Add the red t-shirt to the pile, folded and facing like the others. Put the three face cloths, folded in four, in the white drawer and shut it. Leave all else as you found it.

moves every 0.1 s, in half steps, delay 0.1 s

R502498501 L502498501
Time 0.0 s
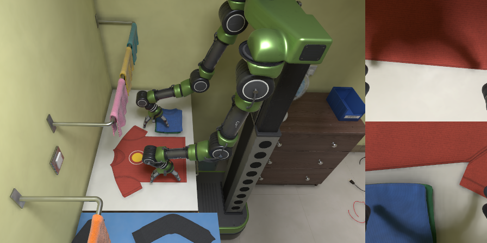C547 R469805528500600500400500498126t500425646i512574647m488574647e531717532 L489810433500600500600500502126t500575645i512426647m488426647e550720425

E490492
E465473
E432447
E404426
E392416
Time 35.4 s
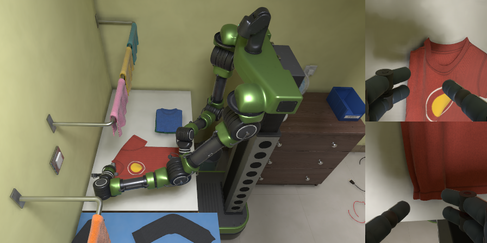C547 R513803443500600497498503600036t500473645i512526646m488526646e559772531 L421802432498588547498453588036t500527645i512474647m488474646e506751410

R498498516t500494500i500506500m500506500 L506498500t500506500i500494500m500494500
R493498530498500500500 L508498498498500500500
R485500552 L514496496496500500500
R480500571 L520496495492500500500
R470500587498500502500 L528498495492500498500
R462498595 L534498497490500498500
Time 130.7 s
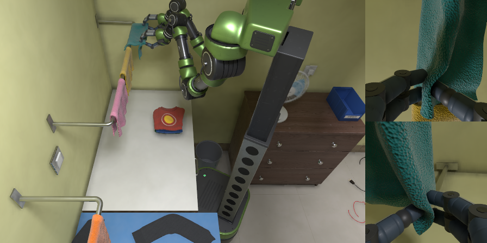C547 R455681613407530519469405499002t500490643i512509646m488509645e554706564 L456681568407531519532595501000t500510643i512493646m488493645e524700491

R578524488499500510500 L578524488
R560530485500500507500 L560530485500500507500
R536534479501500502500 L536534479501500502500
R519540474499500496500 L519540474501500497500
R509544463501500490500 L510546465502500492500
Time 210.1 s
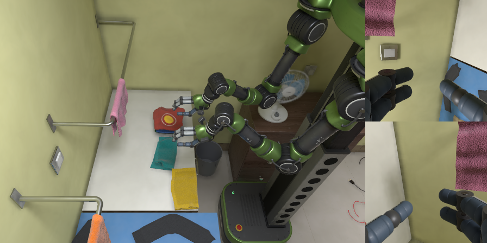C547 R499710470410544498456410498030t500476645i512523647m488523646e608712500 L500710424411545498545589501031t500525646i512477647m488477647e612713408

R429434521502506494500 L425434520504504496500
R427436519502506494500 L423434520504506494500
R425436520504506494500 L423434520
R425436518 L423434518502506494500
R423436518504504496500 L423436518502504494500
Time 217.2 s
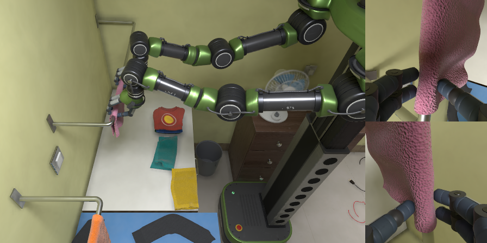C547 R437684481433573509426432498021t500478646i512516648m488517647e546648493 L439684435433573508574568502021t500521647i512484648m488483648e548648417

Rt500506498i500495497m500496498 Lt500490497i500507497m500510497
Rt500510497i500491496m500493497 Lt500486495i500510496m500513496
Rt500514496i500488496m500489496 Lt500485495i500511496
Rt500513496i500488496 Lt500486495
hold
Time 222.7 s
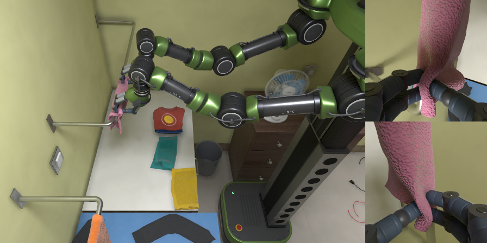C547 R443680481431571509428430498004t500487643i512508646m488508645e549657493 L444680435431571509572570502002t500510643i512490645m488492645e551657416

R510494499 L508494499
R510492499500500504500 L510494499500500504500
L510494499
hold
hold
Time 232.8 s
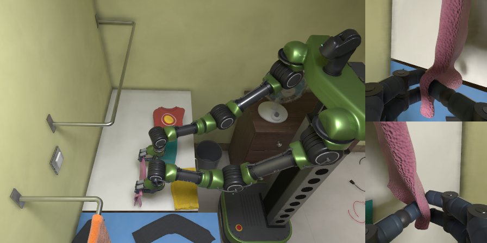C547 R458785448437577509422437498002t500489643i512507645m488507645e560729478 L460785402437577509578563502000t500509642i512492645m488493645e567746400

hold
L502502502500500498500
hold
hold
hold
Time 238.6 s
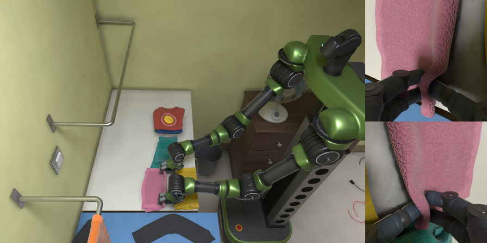C547 R486817449445583509416445498001t500488643i512507645m488507645e579754483 L487817403445583509584555502000t500509642i512492645m488493645e590765400

hold
hold
hold
R500498502
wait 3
Rm500487494
Rt500510495i500493496m500495497 Lt500493496i500506496m500506496
Rt500495500i500509500m500510500 Lt500508501i500492500m500491500
Rt500484502i500519501m500520502 Lt500519503i500482501m500481501
Rt500482502i500520501m500520501 Lt500521504i500481502m500479502
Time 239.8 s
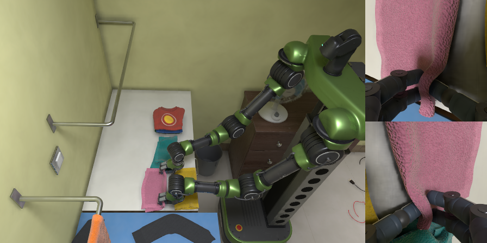C547 R486817449445583509416445498008t500486643i512511645m488512645e579754483 L487817403445583509584555502007t500512642i512488645m488489645e590765400

Rm500514501 Lt500514502m500486501
Ri500506500m500506500 Lt500506501i500494501
Rt500495501 L504502502t500505501m500499500
Rt500495501 Lt500505501
Lt500506501
Rt500494501 L504502502
R508500501 L508500501t500507501
R512496501t500494502 L512496501
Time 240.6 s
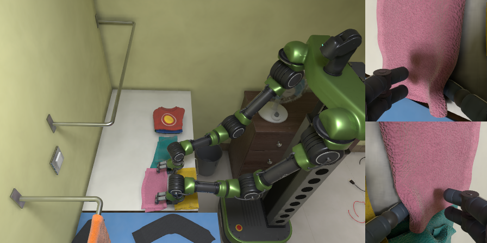C547 R486816449445583509417445498039t500473645i512528646m488528646e579754483 L487816403445583509583555502038t500527645i512472647m488472646e590765400

R518490501500500504500t500494502 L518490503500500504500t500507501
R522484502501500508500 L522482502501500508500
R526474502501500512500t500495501 L526474502501500512500t500505501
R530466502501500516500t500498500 L528468502499500514500t500501501
R530462502499500518500t500503499 L530464502499500516500t500497500
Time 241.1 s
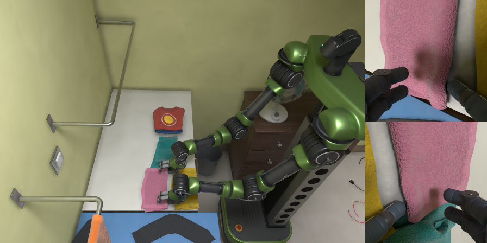C547 R489813449442581509419442498044t500467647i512528646m488528646e583758484 L490813404441581509581559502045t500534646i512472647m488472646e594767400

R530462502499500518500t500504499 L530462502499500518500t500496499
R530464502499500518500 L530462502499500520500t500496499
R530466502499500518500 L530464502499500520500
R532468502499500520500t500501500 L532466502499500520500
R534468503500500520500 L534468503500500520500
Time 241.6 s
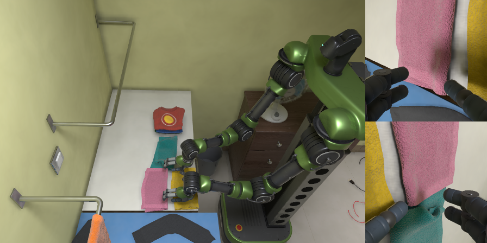C547 R495805449431572509428431498041t500470646i512528646m488528646e595766488 L496805404431572509572569502040t500529645i512472647m488472646e607773401

R536470503500500520500 L536470503500500520500
R536472505500500520500 L538472505499500518500
R536476503499500518500 L536476503499500518500
R532478504501502516500 L532478504499500516500
R526482502501502512500 L526482504499500514500
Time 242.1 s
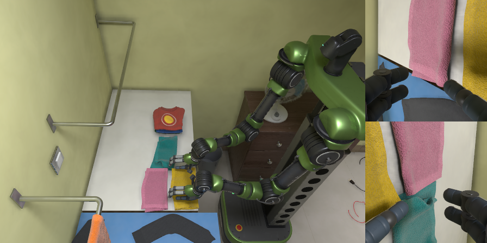C547 R501800450423563508437423498040t500471646i512528646m488528646e603770491 L503800404423563509563577501040t500529645i512472647m488472646e616776401

R520486502501500510500 L520486502
R514492503 L514492501500500506500
hold
L504498502
hold
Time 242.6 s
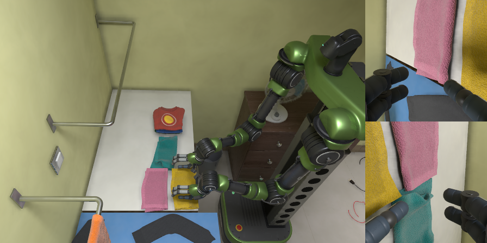C547 R504798450420559509441419498040t500471646i512528646m488528646e608772493 L506798404419559509559581501040t500529645i512472647m488472646e623777401

hold
R510500505498500502500 L504498502502496498500t500505500i500495500m500495500
R521500512 L506498502504492496500
R538502521498498504500 L508498501510488493500
R552502528498496506500 L510498503514484493500
R565504533497496508500 L514498503517478491500
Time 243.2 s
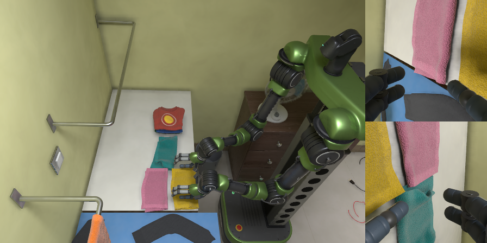C547 R508798452419558508442419498040t500471646i512528646m488528646e611773495 L506798405421560507561579507049t500534645i512467647m488468646e623777401

R573506537497494508500 L516498505519474487500
R577508538495494508500 L517498507519472487500
R575510538495494510500 L517498507521472484500
R573512537495494510500 L517500507521472486500
R569512537497496510500 L517500507521472484500
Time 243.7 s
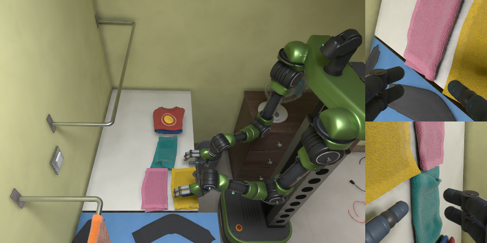C547 R523800460415552502448415499040t500471646i512528646m488528646e629778508 L510798405426567501564570531050t500534645i512467647m488467646e621777401

R567512533497494510500 L517500507521472486500
R563514531497494510500 L517498507521474484500
R558514528497496508500 L517498507521472484500
R554516524496498506500 L517498509519472485500
R552516522498498504500 L517500511519472483500
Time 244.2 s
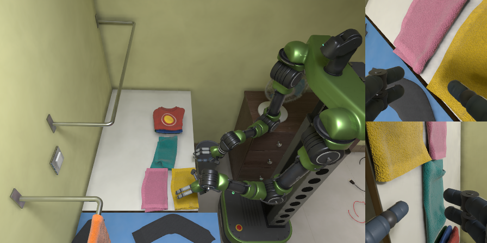C547 R535803465412547499453412499040t500471646i512528646m488528646e641778517 L513799407433574498563559551050t500534645i512467647m488467646e620776401

R552518520500498504500 L515500511519472483500
R552520520500500504500 L515500513517472483500
R552522518500500504500 L517502513517472483500
R552524518 L517502515517472481500
R550526518500500504500 L515502517519472481500
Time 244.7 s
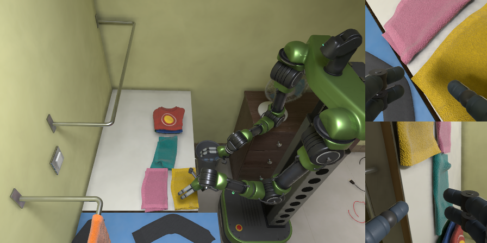C547 R545807469411545498455411499040t500471646i512528646m488528646e651776526 L516799409443582495558544569050t500534645i512467647m488467646e618776401

R547528517 L515502517517470481500
R543528517498500504500 L515502519517470483500
R539530515498500504500 L515502519517472483500
R535532513 L515502519519472483500
R529532512500500504500 L516502521519472481500
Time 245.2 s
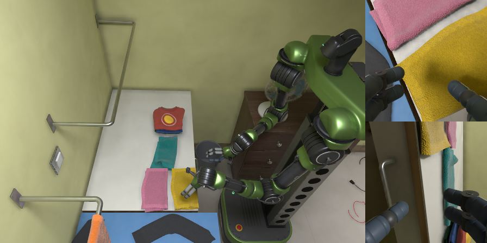C547 R554813473409542498458409500040t500471646i512528646m488528646e658772535 L519800413457590495545526585050t500534645i512467647m488467646e616776401

R525532510 L516504521519472481500
R519534511500500504500 L516504521517472481500
R513536509 L516504521515470481500
R507536508500500504500 L516502523510470479500
R503538508 L518502525508472477500
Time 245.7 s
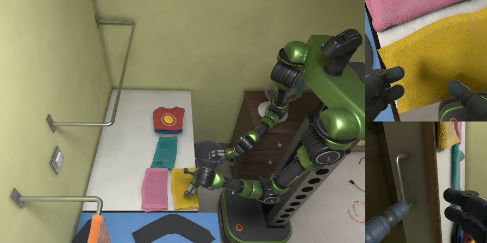C547 R557820475408540498460408499040t500471646i512528646m488528646e660771539 L522801417471596498529511595050t500534645i512467647m488467646e615775401

R499542508 L518504527506472475500
R497546508500500502500 L518504527506472475500
R492548505 L516506529506472475500
R490550505500500504500 L518506529506472475500
R488546503 L516506529504474478500
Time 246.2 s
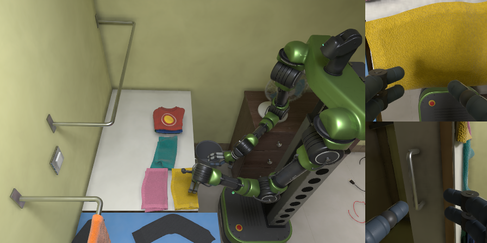C547 R556829476408539498461408499040t500471646i512528646m488528646e660771538 L526802422486599498513504599050t500534645i512467647m488467646e613775402

R488542503 L516504525504476480500
R488536503500500502500 L512504521505482484500
R490528501 L509502515503486488500
R494516500 L507502510
hold
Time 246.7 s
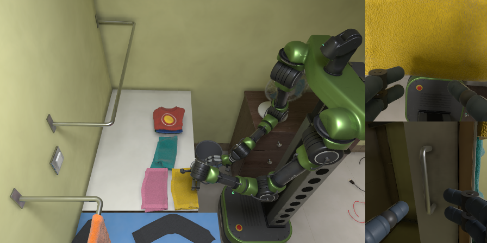C547 R554837477407537498463407499040t500471646i512528646m488528646e658772534 L528803427499600500498500600050t500534645i512467647m488467646e611774403

hold
hold
L502498500
hold
hold
hold
R502500498 L502500498
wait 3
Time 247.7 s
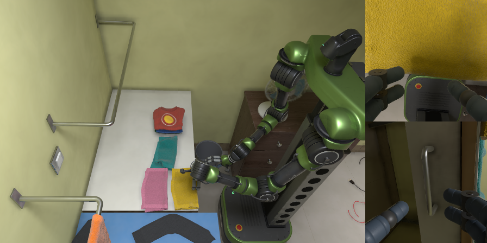C547 R554837477407537498463407499040t500471646i512528646m488528646e658772534 L529804427500600500498500600050t500534645i512467647m488467646e611774403

hold
R498500500
R494500498
R490502499
R488502499500500498500
R486502501
R486502501
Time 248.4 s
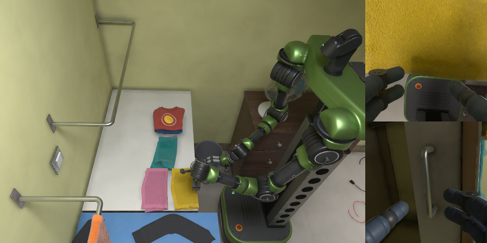C547 R552838476407537498463407499040t500471646i512528646m488528646e657773533 L529804427500600500498500600050t500534645i512467647m488467646e611774403

R486502501
R486504499500498498500
R486504499
R488504499
R488504501
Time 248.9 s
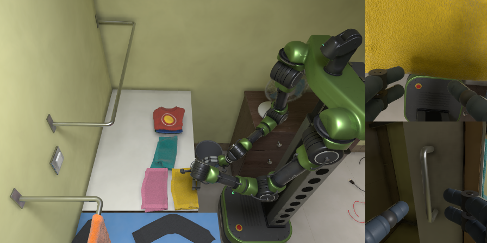C547 R549839477408539497461408499040t500471646i512528646m488528646e657774529 L529804427500600500498500600050t500534645i512467647m488467646e611774403

R488504501500500498500
R486504499
R486504499
R486504499
R488504501
